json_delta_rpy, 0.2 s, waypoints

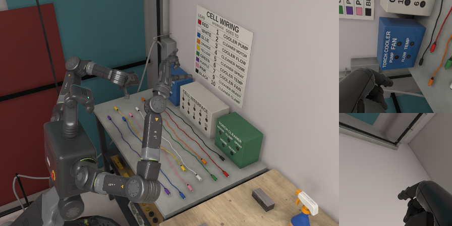R 505 -226 590, 99 9 11, -14 70 70, 72, tips 15 -12 123, 16 106 124, 7 44 74, -10 40 67, -21 39 60. L 477 291 221, 1 71 -71, -100 1 0, 72, tips 15 12 123, 16 -106 124, 6 -44 74, -10 -40 66, -21 -39 60. Base. Camera -131 -1243 1215, 40 70 -59, 87 -49 0

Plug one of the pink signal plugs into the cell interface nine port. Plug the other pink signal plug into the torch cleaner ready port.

{"right": {"position": {"x": 36.8, "y": 37.0, "z": -181.6}, "rotation": {"roll": 10.0, "pitch": 49.3, "yaw": -4.6}, "grip": 0.74, "thumb": {"thumb_x": -0.2, "thumb_y": 0.3, "thumb_z": 0.1}, "index": {"index_x": 0.9, "index_y": 0.1, "index_z": 0.4}, "middle": {"middle_x": -0.6, "middle_y": -0.1, "middle_z": 1.5}, "ring": {"ring_x": -0.3, "ring_y": 0.1, "ring_z": 0.6}, "little": {"little_x": -0.4, "little_y": 0.3, "little_z": 1.2}}, "left": {"position": {"x": 0.1, "y": 0.2, "z": -0.4}, "rotation": {"roll": 0.3, "pitch": 0.0, "yaw": -0.2}, "thumb": {"thumb_x": -0.1, "thumb_y": -0.3, "thumb_z": 0.1}, "index": {"index_x": 0.2, "index_y": -0.1, "index_z": 0.4}, "middle": {"middle_x": 0.0, "middle_y": 0.0, "middle_z": 0.8}, "ring": {"ring_x": -0.6, "ring_y": -0.3, "ring_z": 1.0}, "little": {"little_x": -0.4, "little_y": -0.3, "little_z": 1.2}}, "base": {"forward": 0.0, "left": -0.1, "turn_left": 0.0}}
